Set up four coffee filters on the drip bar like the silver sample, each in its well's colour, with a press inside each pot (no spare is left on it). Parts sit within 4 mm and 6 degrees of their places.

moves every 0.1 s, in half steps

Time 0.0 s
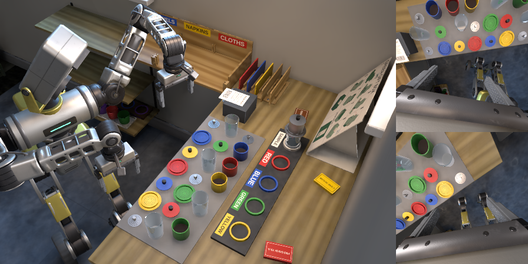C546 R435754440500600500419500441110e368708414 L479729510500600500420500441110e449688574

hold
R500496500 L500496500
R500486500e500486500 L500486500e500486500
R500474500e500472500 L500474500e500472500
R500462500e500462500 L500462500e500462500
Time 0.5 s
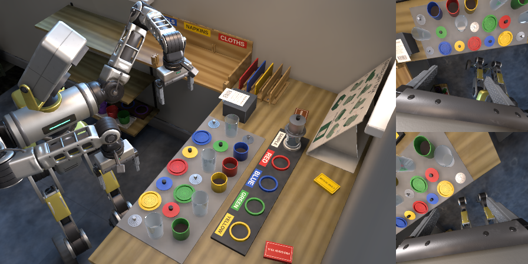C546 R435750440500600500419500441110e368705414 L479725510500600500420500441110e449685574

R500452500e501458502 L500452500e499458498
R500448500e501456502 L500448500e499456498
R500456500e500456500 L500456500e500458500
R500458500e500456500 L500458500e500458500
R500458500e500458500 L500458500e500458500
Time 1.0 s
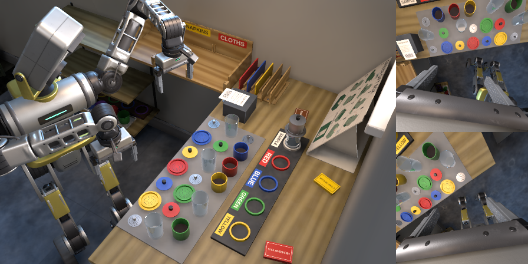C546 R435737440500600500419500441110e368693415 L479712510500600500420500441110e449673574

R500458500e500458500 L500458500e500458500
R500460500e500460500 L500460500e500458500
R500462500e500460500 L500462500e500460500
R500460500e500460500 L500460500e500460500
R500460500e500460500 L500460500e500460500
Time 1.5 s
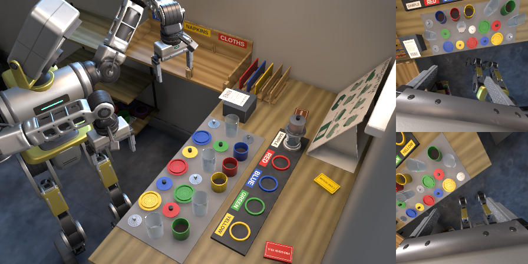C546 R435725440500600500419500441110e368682415 L479700510500600500420500441110e449662574

R500460500e500460500 L500460500e500460500
R500462500e500460500 L500462500e500460500
R500466500e499462498 L500466500e501462502
R500476500e499468496 L500476500e503466503
hold
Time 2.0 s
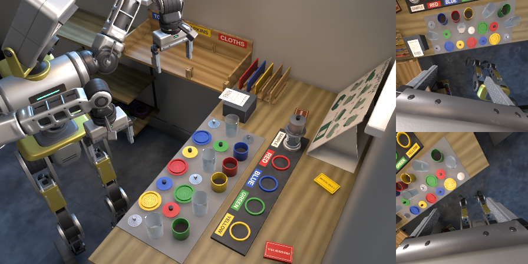C546 R435717440500600500419500441110e368672414 L479692510500600500420500441110e449651574

R500498500 L500498500
hold
hold
hold
hold
B500500505
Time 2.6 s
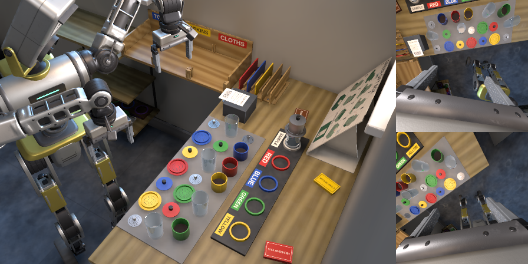C546 R435717440500600500419500441110e368671414 L479692510500600500420500441110e449651574

B501500516
B501500530
L501500502 B502500543
B502500554
R502500501 L501500502 B503500563
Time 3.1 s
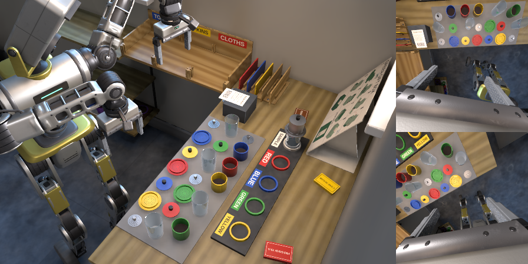C546 R444717449500600500428500431110e381671415 L478692524500600500428500431110e441651584

L501500502 B503500569
R501500502 B503500572
B503501573
B503501572
B502500568
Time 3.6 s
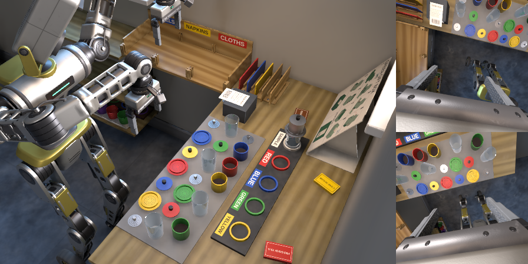C546 R459717472500600500449500414110e407671423 L471692554500600500449500414110e419651602

B502500561
B502500552
B502500541
B501500529
R499498498 B501500515
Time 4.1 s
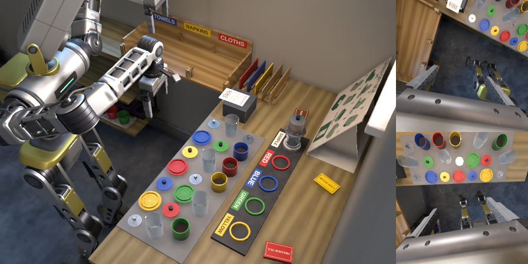C546 R464717490500600500465500406110e423671432 L462692572500600500466500406110e402651610

R499498496 L501498496 B502500500
B507500485
L501500498 B514500470
R503502497 L504502499 B522499456
L503502497 B528498444
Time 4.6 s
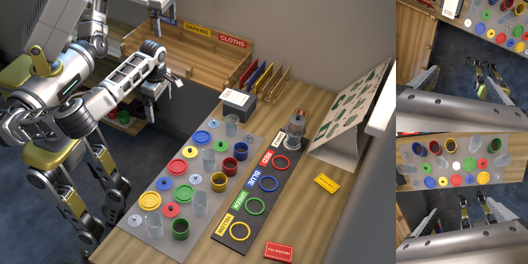C546 R468716480500600500458500409110e422671425 L472692563500600500459500409110e415651604

L503500495 B532498436
B533498432
B534498431
R498500501 B533498433
B530498439
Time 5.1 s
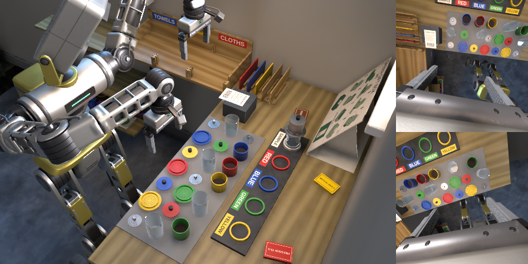C546 R474717446500600500437500422110e415671405 L499692525500600500437500422110e454651580

B524499449
B518499462
B511499476
hold
R501498504 L499500504
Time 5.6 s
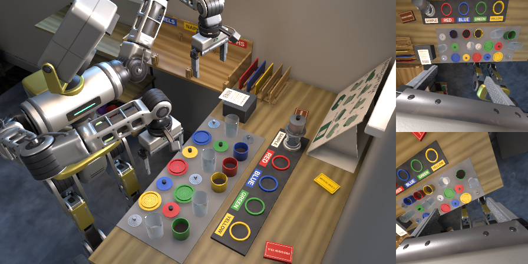C546 R473717429500600500427500431110e410671396 L508692504500600500428500431110e470651564

hold
R501500502
hold
hold
hold
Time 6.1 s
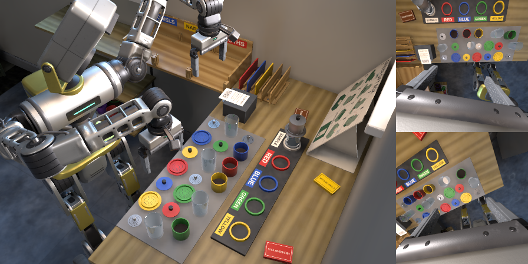C546 R473717430500600500428500431110e410671396 L507692505500600500428500431110e470651565

R498500499
R483500492
R464500485
R453500481
R448500478
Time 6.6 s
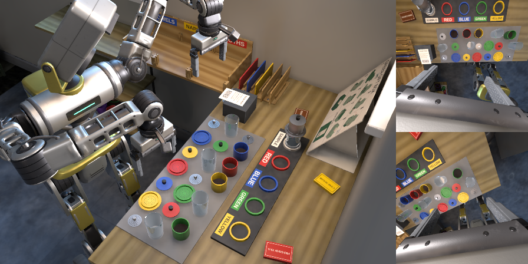C546 R466717427500600500428500431110e405671391 L507692505500600500428500431110e470651565

R443500477
R440498474
R436498473
R434500474
R431500472e435500471
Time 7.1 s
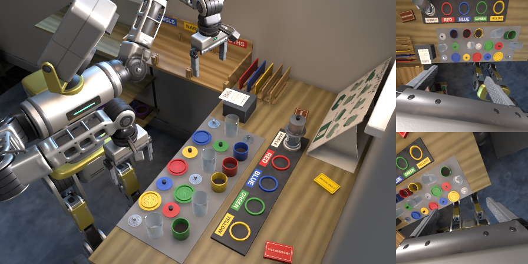C546 R450717420500600500428500431110e390672381 L507692505500600500428500431110e470651565

R429500471e429500473
R428500469
R428500469
R429500471
R429500471
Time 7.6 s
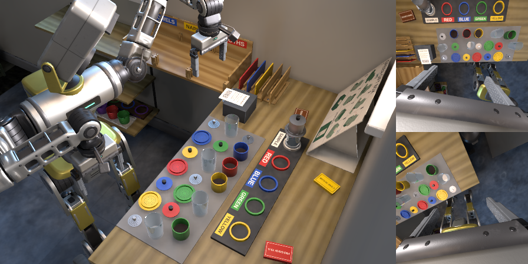C546 R430717412500600500428500431110e370674374 L507692505500600500428500431110e470651565

R431500472
R433500472e426514495
R436500473e427514501
R438500474e430516504
R443500475
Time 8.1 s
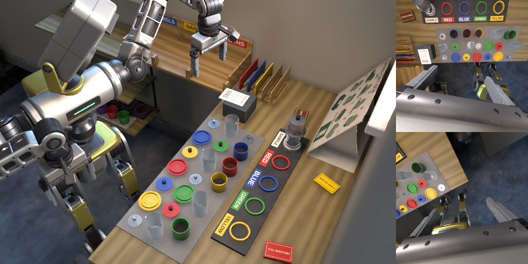C546 R412717404500600500428500431110e349679373 L507692505500600500428500431110e470651565

R448500478
R451500481
R458500483
R476500488
hold
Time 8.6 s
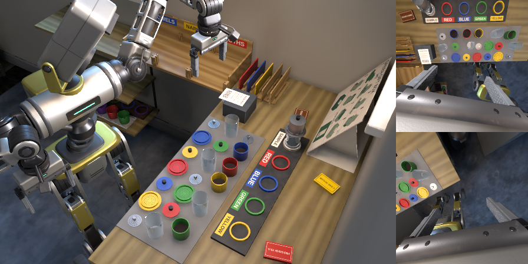C546 R400717399500600500428500431110e336684374 L507692505500600500428500431110e470651565

hold
hold
hold
L501502498500502500500
L507510494500504500500
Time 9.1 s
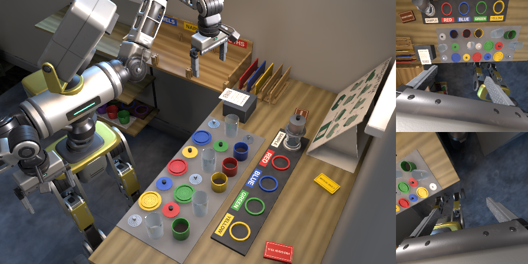C546 R401717399500600500428500431110e336684374 L508692505500600500427500431110e470651565

L512518490502508501500e526512496
L517528487502512501500e542522494
R500500500 L523538481502516501500e552530491
L527548478502518501500e557538489
L531558476501520504500e563548488
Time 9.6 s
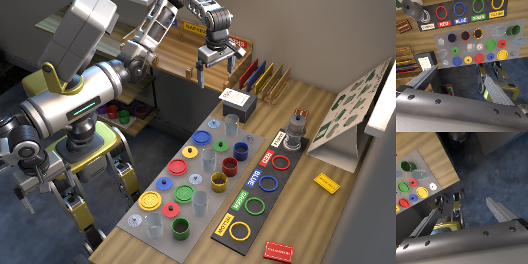C546 R400717399500600500428500431110e336684374 L514702500499600502418500442110e481657563

L532566476499520504500e564560491
L533574478497518503500e561574494
L532582482494516502500e554586501
L532586488492512502500e545596505
L532590497490508503500e533600511
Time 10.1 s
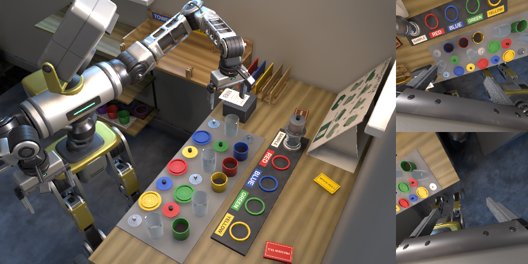C546 R400717399500600500428500431110e336684374 L523724496495600498411495455110e497678562

L532592509490502503500e518602518
L530592523492496500500e503600524
L527590536494490500500e490598528
L525586549496486499500e477592534
L521582563499484498500e463578538
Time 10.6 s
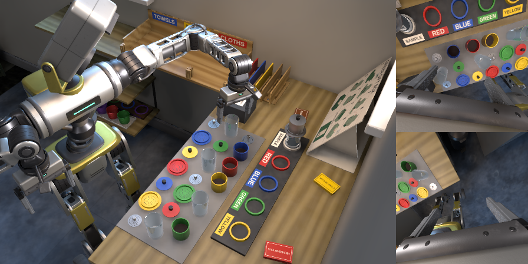C546 R401717399500600500428500431110e336684374 L530749505495600492415491449110e497705569

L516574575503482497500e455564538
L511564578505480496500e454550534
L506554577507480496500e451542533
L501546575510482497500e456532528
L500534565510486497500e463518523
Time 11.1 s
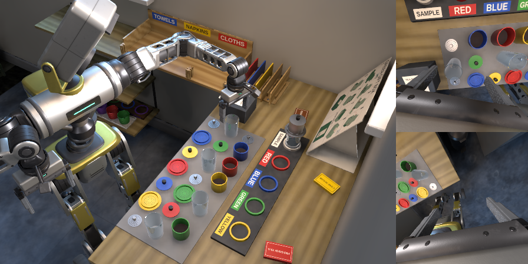C546 R401717399500600500428500431110e336684374 L532765526499600497425497434110e484719578

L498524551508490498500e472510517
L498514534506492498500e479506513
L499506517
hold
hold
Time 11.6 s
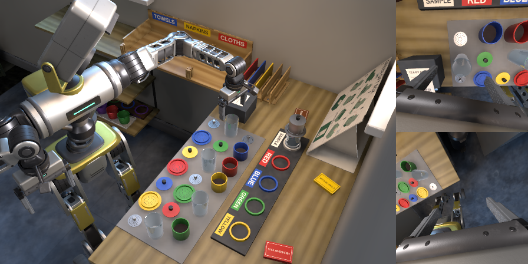C546 R401717399500600500428500431110e336684374 L532767532500600500428500431110e479720581

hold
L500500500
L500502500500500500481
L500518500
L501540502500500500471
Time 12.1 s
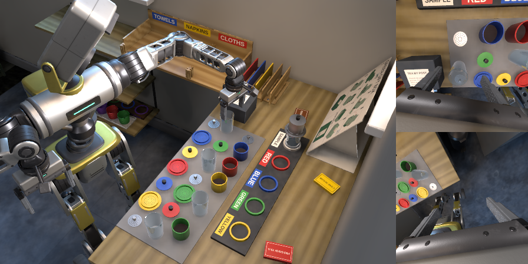C546 R400717399500600500428500431110e336684374 L532770532500600500428500431078e479721581

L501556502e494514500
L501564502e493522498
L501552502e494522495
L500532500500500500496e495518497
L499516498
